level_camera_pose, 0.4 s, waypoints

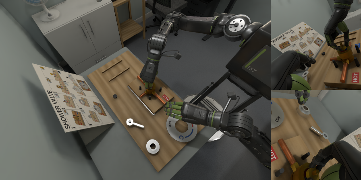R 45 605 350, -1 100 1, -41 0 -91, 17, tips 16 29 124, 23 61 126, 6 60 125, -10 43 56, -22 41 51. L 164 572 191, -32 89 31, 88 41 -26, 96, tips 15 12 123, 21 -106 124, 4 -106 125, -13 -107 122, -28 -104 102. Camera 720, -6 88 46, 100 7 0
R511651338499600501459500409017t500500500i500500500m500500500r500500500l500500500 L541643298468589531588541474096t500500500i500500500m500500500r500500500l500500500

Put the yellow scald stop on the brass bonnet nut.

R511653337499600500459500409019t500498500i500502500m500502500l501499501
